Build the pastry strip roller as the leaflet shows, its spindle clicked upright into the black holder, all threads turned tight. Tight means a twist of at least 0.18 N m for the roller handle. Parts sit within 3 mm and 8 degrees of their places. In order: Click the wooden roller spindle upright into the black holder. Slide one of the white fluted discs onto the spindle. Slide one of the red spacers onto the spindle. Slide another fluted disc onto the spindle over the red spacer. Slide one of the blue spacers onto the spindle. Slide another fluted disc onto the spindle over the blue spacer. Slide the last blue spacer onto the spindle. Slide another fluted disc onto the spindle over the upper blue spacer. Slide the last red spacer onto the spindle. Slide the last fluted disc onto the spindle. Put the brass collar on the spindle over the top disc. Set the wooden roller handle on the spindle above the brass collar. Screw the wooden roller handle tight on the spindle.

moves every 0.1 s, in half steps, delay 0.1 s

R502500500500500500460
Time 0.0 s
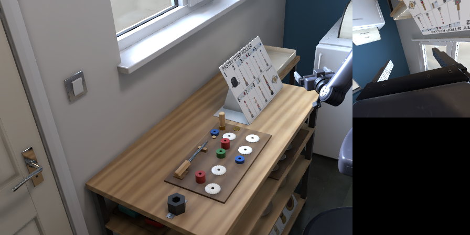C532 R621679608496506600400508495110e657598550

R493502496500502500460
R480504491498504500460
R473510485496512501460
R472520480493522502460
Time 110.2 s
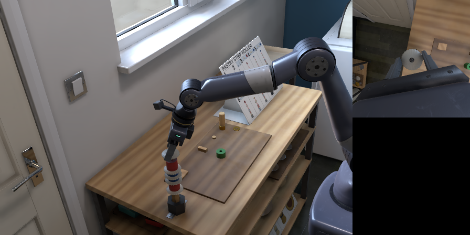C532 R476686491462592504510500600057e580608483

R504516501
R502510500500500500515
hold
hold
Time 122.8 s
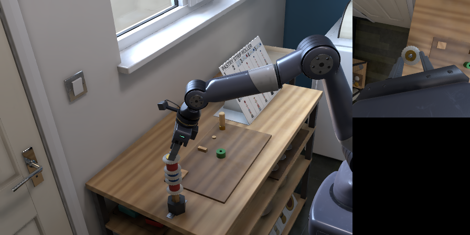C532 R480685491461592504509499600045e583607483

R560490563500490494500
R555504582500488492500
R549514593501488490500
R544520596501488490500
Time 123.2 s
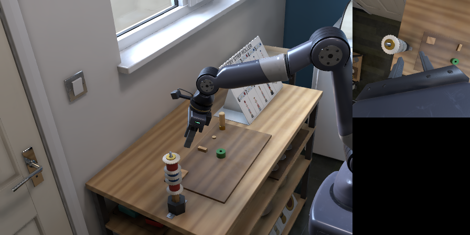C532 R492684507465594501501500600045e591603487

R540522595501488490500
R539522597501488490500
R537522596501488490500
R539526599501486490500
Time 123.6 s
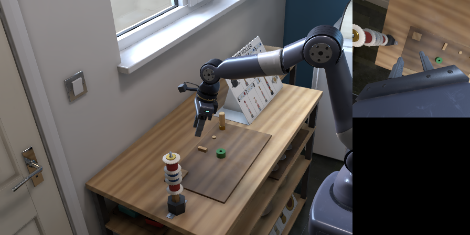C532 R500689528473596498492500600045e590605495

R537526598502486490500
R536524596502488490500
R537524598502488490500
R537524598502486490500
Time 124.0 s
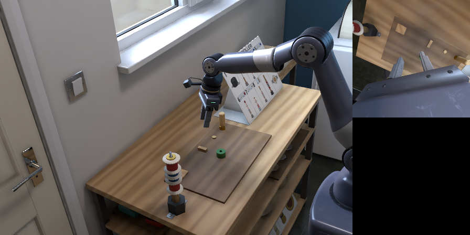C532 R508695550480598496481500598045e586609505

R537524598502486490500
R537526596502488490500
R537526596504488491500
R536526596504488491500
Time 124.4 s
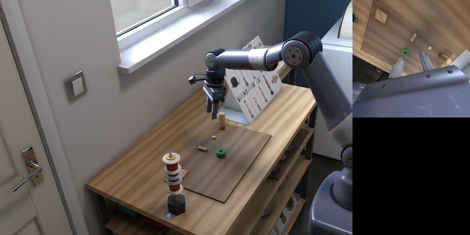C532 R515701571487599496471500596045e583617518

R535526600504486491500
R535528598504486491500
R536532596504488491500
R533536591504488491500
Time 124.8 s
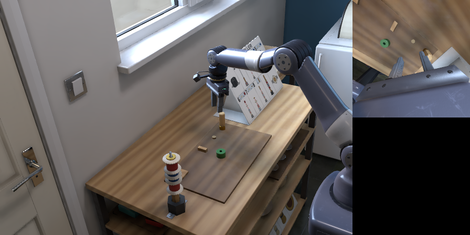C532 R523707593495600498461500592045e581627531

R528542577504490493500
R522544559503492495500
R514536533
R507526514
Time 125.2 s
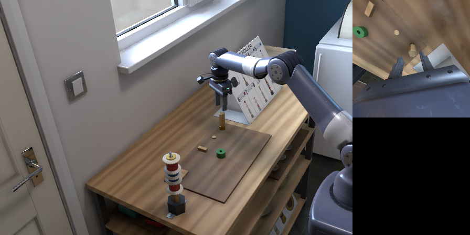C532 R528716609500600499455501589045e579641542

R501512502502500500500
hold
hold
hold
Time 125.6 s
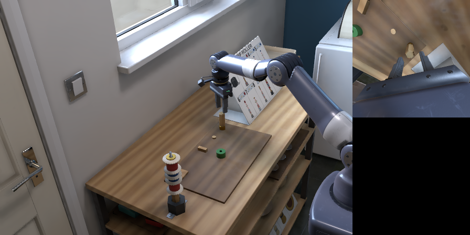C532 R528719610500600500455500589045e579644544

hold
hold
R500498498
R499498496
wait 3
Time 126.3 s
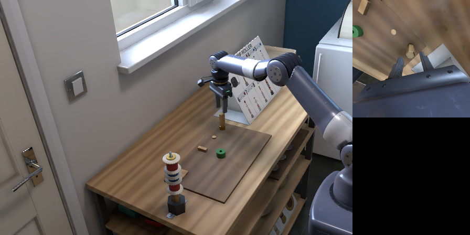C532 R528719609500600500455500589045e579643543

R501512496500498500500
R502528492500496500500
R502546492
R501554496
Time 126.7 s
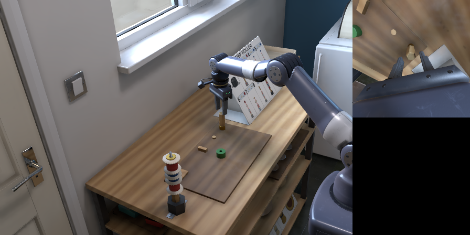C532 R528722608500600500454500589045e578644543

R500560498
R502558499
R502544499
R502526500
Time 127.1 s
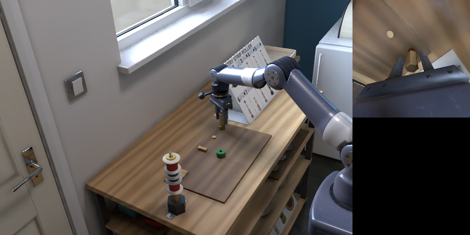C532 R528735608500600500453500588045e577648545

R500510500
hold
hold
R502498499500500500460
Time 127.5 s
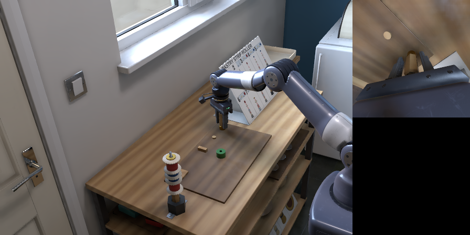C532 R528739608500600500453500588045e576650546

R502498499500500500460
R502498499500500500460
hold
hold
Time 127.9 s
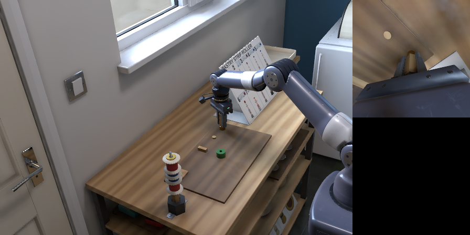C532 R528739608500600500453500588025e576650546

hold
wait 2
R500484500
R499466498500498500500
R495442486500494500500
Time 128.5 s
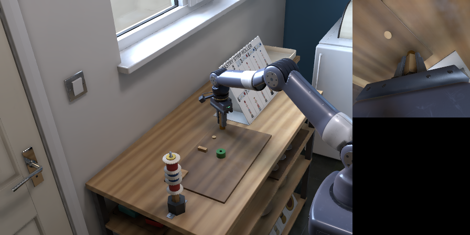C532 R528737608500600500453500588024e577649545

R491426471500490500500
R480426449500484500500
R472432431500478500500
R465442419500472500500
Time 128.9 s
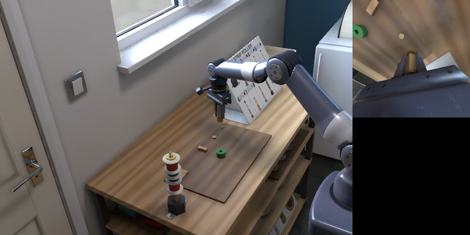C532 R524722600500600500444500583024e577640540

R465448417500472500500
R464450413498470500500
R466454415498470500500
R464458414500470500500
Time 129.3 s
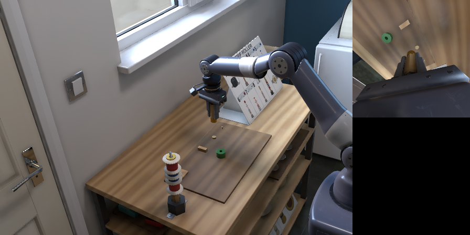C532 R517711582500600500428500569024e576628528

R462456412500470500500
R462456412500470500500
R464456413498470500500
R464456413498470500500
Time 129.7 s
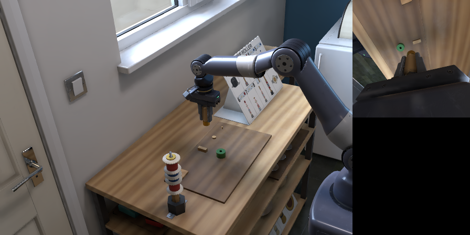C532 R508702563500600501414500551024e575621517

R462458412500470500500
R462458412500470500500
R464458414498470501500
R464456413498470501500
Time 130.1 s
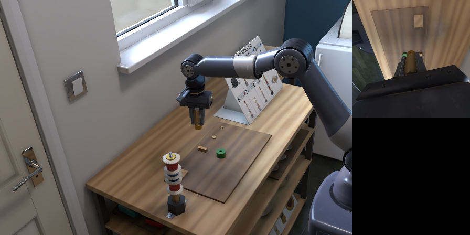C532 R501694546501600501405500533024e574617507

R464458414500472500500
R464458414500472500500
R464460414500470500500
R462460412500470500500
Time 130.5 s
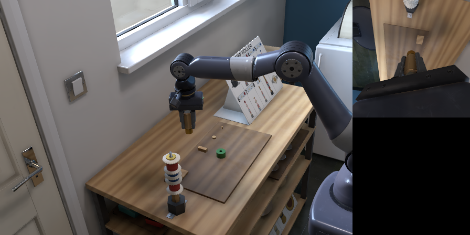C532 R492684524500600500400500508024e572616498

R464462413500472500500
R464466413498472500500
R462468412498474500500
R466480423500478502500
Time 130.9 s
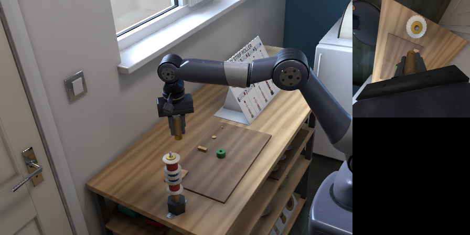C532 R483676504501600501401501486024e568618491

R472490433500484502500
R483500454500492500500
R490504473
R499502489
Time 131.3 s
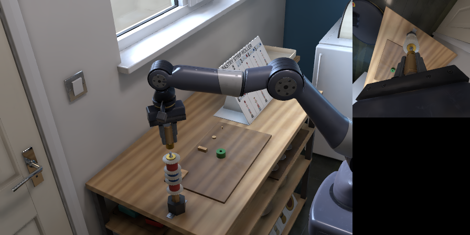C532 R478675491500600501403501476024e562622485

R502500499498500501500
hold
hold
hold
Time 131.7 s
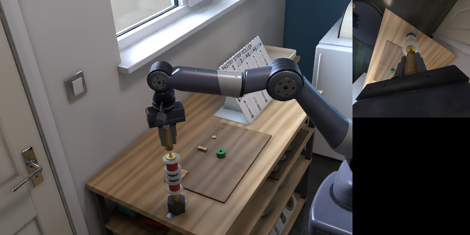C532 R477675491500600500403500476024e562622485

hold
hold
R506498501
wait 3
R504506501
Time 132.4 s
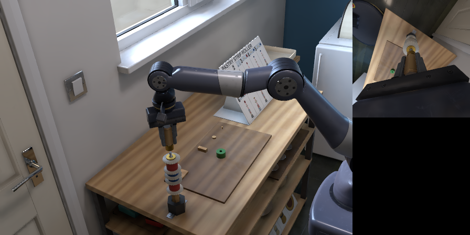C532 R478675491500600500403500476024e562622485

R506518500
R506522500
R504522499
R504518501
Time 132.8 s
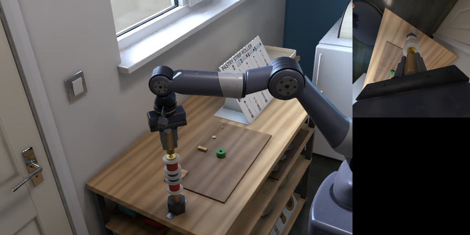C532 R478678490500600500403500476024e563621485

R504512501
hold
hold
R504500501500544500500
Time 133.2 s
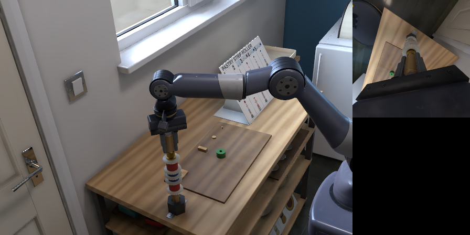C532 R478681490500600500403500476024e563621484

R504500501500588500500
R504500501500602500500
R506500501500604500500
R506500501500604500500
